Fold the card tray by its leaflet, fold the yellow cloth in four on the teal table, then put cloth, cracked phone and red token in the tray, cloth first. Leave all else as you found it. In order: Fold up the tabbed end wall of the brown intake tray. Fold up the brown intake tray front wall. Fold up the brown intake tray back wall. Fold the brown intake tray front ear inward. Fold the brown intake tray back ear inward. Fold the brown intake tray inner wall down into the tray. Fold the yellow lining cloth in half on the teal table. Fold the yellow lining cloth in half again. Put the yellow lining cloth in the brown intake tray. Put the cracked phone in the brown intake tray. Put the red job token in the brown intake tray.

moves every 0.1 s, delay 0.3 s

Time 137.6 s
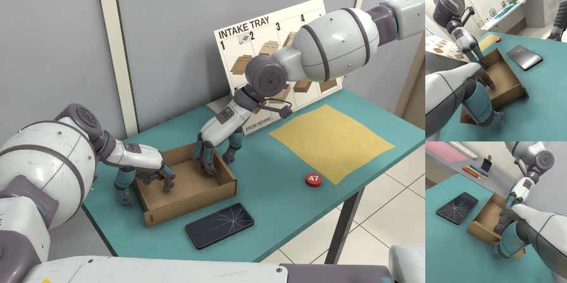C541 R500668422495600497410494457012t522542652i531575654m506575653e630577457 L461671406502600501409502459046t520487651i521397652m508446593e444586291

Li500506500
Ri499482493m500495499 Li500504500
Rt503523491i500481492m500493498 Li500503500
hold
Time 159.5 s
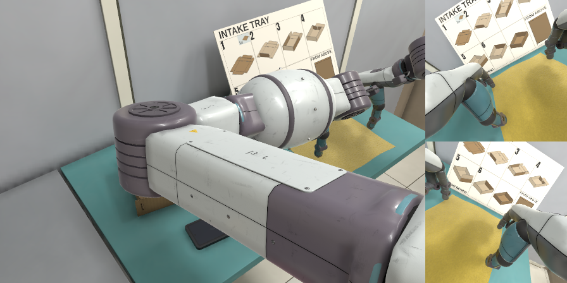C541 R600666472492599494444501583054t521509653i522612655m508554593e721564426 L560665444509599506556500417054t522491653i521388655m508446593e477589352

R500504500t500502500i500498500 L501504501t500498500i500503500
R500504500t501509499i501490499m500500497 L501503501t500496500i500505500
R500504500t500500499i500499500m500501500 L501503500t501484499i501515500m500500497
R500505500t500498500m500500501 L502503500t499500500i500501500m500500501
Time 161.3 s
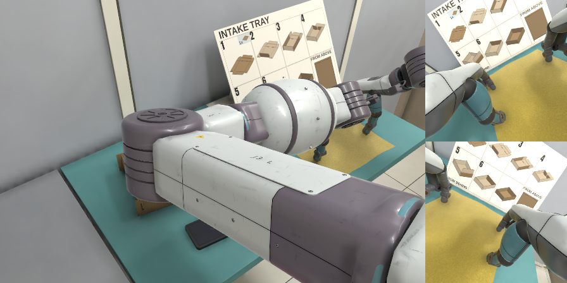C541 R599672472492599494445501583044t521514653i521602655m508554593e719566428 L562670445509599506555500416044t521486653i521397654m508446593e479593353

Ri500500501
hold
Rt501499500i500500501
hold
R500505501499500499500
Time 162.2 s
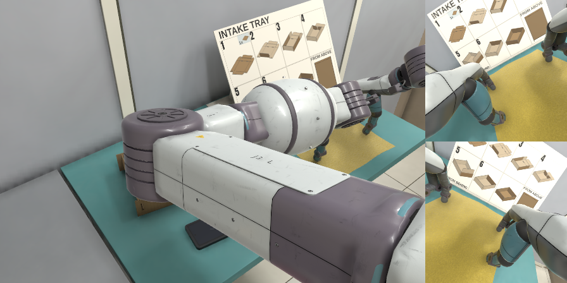C541 R599672472492599494444501583044t522513653i521602655m508554593e719566428 L562670445508599506555501416045t521486653i521398654m508446593e479593353

R501505501
R501505501499500500500 L500506500
hold
Li500501501
Ri500502500 Lt501501500
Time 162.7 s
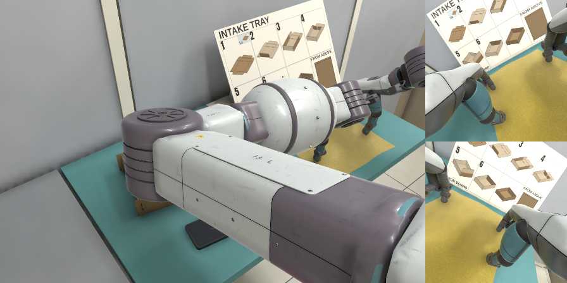C541 R599672472492599494445500583044t522513653i521602655m508554593e719566428 L562670445509599506555500416044t521486654i521398654m508446593e479592353

Rt499501501
Ri501502500 Lt501501499
Rt499502500i500499500 Lt501498500i501502500m500500499
Rt500504500i500496500 Lt500492499i501508499m500500497
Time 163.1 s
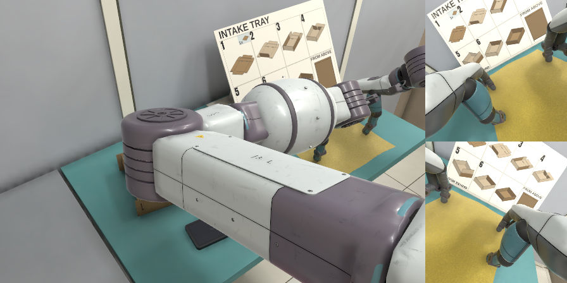C541 R599672472491599494445500583044t522513653i521602655m508554593e719566428 L562670445509599506555501416044t521486654i521398655m508446593e479592353

Ri500495500 Lt501485499i502514498m500501496
Rt500505500 Lt501482498i502517498m501500496
Ri500495500 Lt500483498i501516498m501500496
Ri500495500 Lt501485498i501512498m500500496
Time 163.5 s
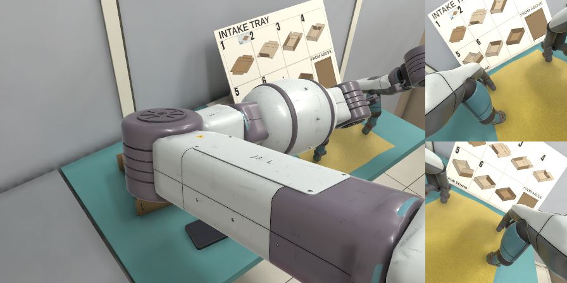C541 R599672472492599493445501583043t521514653i521601655m508554593e719566428 L562670445508599506555501416040t522484653i522401655m508446591e479592352

R501505500t500504500i500495500 Lt500488499i501510499m500500496
R501505500i500495500 Lt500491499i501508499m500500496
Rt500504500i501495500 Lt500492499i501507499m500500496
Rt500505500i501495500 Lt500493499i501506499m500500496
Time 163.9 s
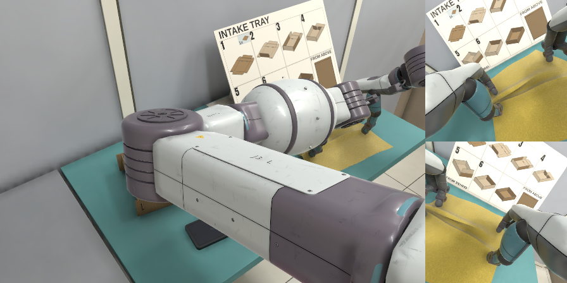C541 R599672472492599493444501583039t522516654i521598655m508554593e719566428 L562671445509599506555500416011t523464651i524420652m509446586e479593352

Ri501495500 Lt500494499i501506499
Rt499505500i500495500 Lt500495499i501505499m500499498
Rt499505500i500495500 Lt499495500i500504500m500498498
Ri500495500 Li500504500
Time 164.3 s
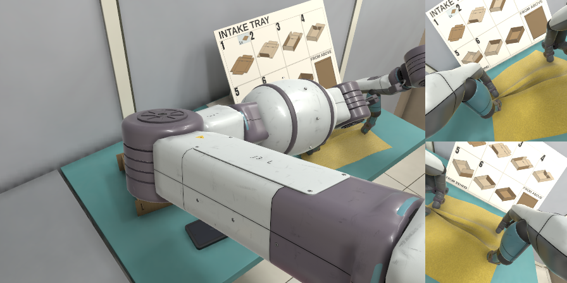C541 R599672472492599494445501583035t522519654i522595655m508554593e719566428 L562671445509599505555500416000t523455650i525429651m509446581e479593352

Rt500505500i501494500 Lt499495499
Rt500506500i501494500 Lt500494499i501506499
Ri501494500 Lt500493498i501507498
Rt500506500i500494500
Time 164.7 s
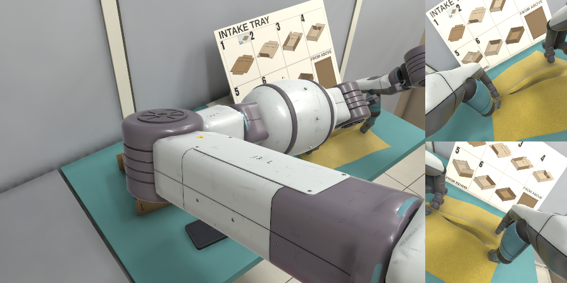C541 R599672472492599493445501583030t521522654i522591655m508554593e719566428 L562671445509599506555500416000t523452650i525432652m509444578e479593352

Rt500506499i500494500 Lt500492498i501507498
Rt499507499i500494500
Rt500506500i501494500
Rt500504500i501493500 Lt500491497i501508497
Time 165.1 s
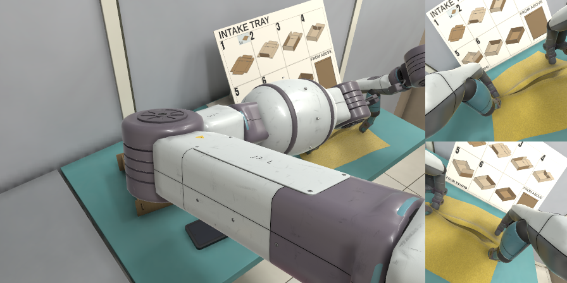C541 R599672472492599493445501583024t522525654i523586655m508554593e719566428 L562671445509599506555500416000t523452651i525432652m509444578e479593352

Rt500504500i501493500
Rt500505500i501493500 Li501509497
Rt500505500i501492500
Rt500505500i501492499
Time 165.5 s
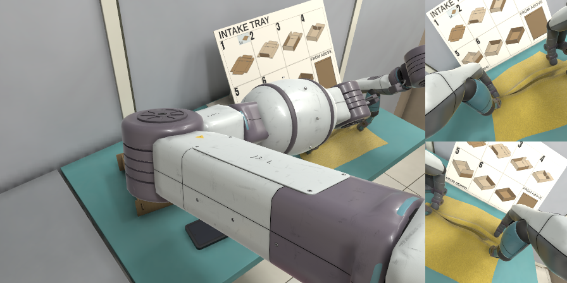C541 R599672472491599494444500583015t521532653i523581655m508554593e719566428 L562671445509599506555500416000t523452651i525432652m509444578e479593352

Rt500505500i501491499
Rt500505500i501492499
Rt500505500
Rt500506500i501495500
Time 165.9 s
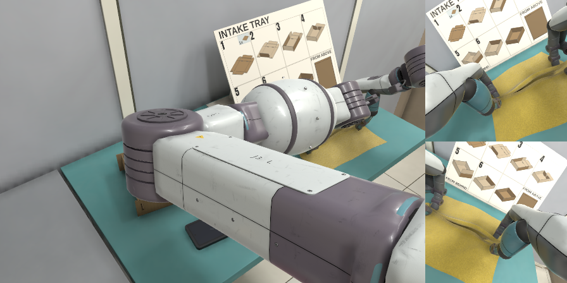C541 R599672472491599494444500583005t522538653i524572655m508554593e719566428 L562671445509599506555500416000t523452651i525432652m509444578e479593352

Rt500506499i501495499
Rt500501499
Rt500504499i500498500
Rt501511497i501493497m500500497
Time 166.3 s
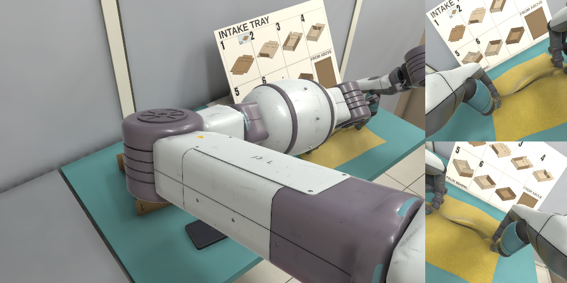C541 R600672472492599493444501583000t522542654i525565655m508554593e719566428 L562671445509599506555500416000t523452651i525432652m509444578e479593352

Rt501517495i502487495m501499496
Rt502521494i503484493
Rm500500496
Ri502485494m500500496
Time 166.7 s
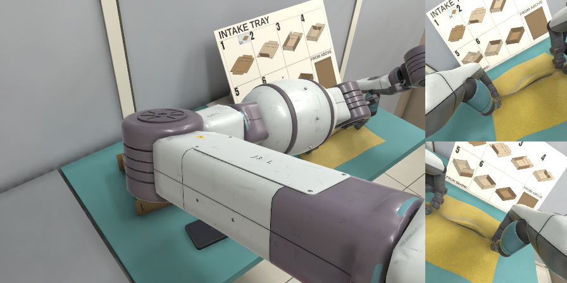C541 R599672472492599493444501583000t522543653i526562654m508554591e719566428 L562671445509599506555500416000t523452651i525432652m509444578e479593352

Rm500500496
Rt502520494i502483493m500500496
Rm500500496
Rm500500496
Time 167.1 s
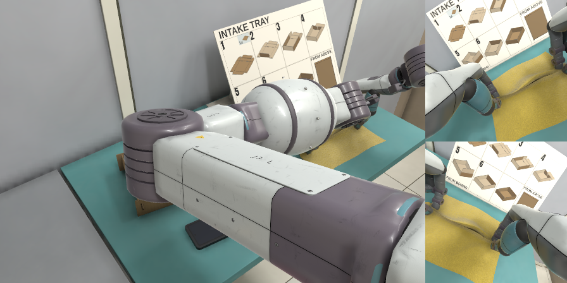C541 R599672472492599493444501583000t521545654i527562655m509554587e719566428 L562671445509599506555500416000t523452651i525432652m509444578e479593352

Rm500500497
Rm500501498
Rm500501498
Rm500502498
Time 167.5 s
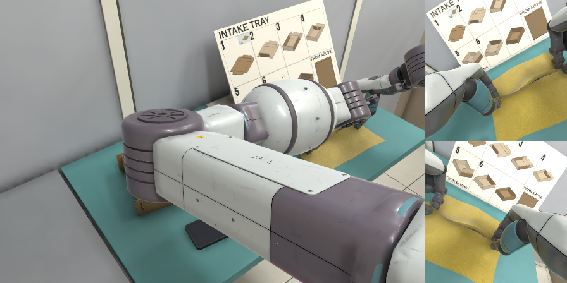C541 R599672472492599493444501583000t521545654i527563655m509554582e719566428 L562671445509599506555500416000t523452651i525432652m509444578e479593352

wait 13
R499498500 L501497501
R498490500 L502488503
R495479502 L500477506t500490497e499485504
R494470504 L498471506e497480504
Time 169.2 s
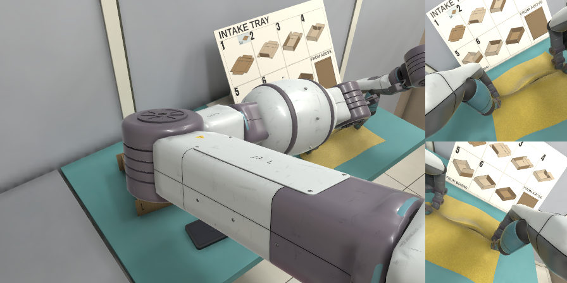C541 R599672472492599493444502583000t521546654i527563655m509556578e719566428 L562671445509599506555500416000t523452651i525432653m509444578e479593352

R493466506 L496467507e496479503
R493467507500501500500 L495467508e496481503
R492466509 L494465511e496480502
R493467509 L494466510e497481502
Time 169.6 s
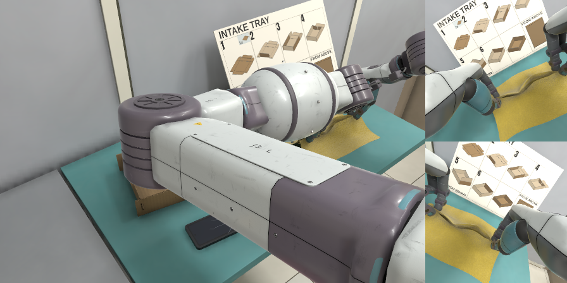C541 R598664473492599493444501583000t521546654i527563655m509556578e720564426 L562663447509599506555500416000t523452651i525432653m509444578e478588354

R493466509 L494465510e497479502
R493469507 L495469508e498482502
R495480504 L496479506500500499500e499488501
hold
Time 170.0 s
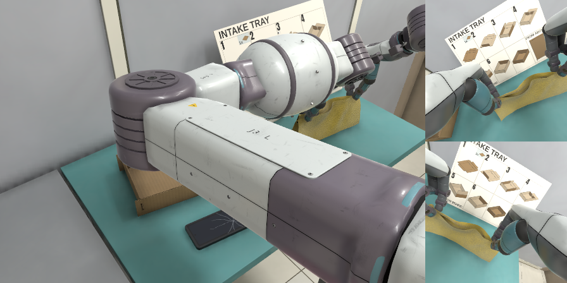C541 R594647477492599493445501584000t521546654i527563655m509556578e721563426 L559646451508599506555500416000t523452651i525432653m509444578e477579355

hold
hold
hold
hold
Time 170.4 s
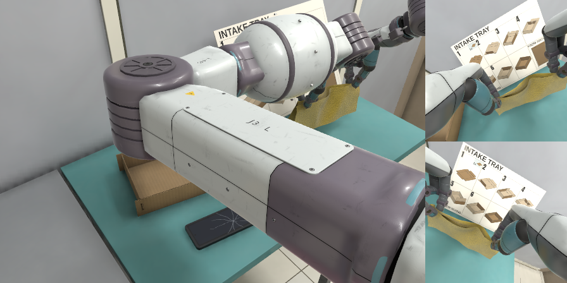C541 R593640478492599493445501584000t521546654i527563655m509556578e721562426 L558639453509599505555499416000t523452651i525432653m509444578e476574355

R500500500
hold
hold
hold
